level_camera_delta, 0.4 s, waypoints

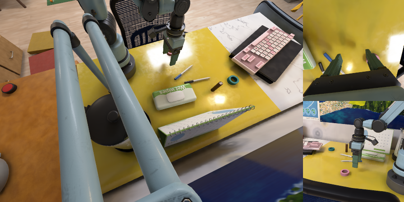R 88 392 389, 0 100 0, -36 0 93, 72. Camera 440, 0 93 36, 100 0 0

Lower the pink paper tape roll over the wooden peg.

R516502572
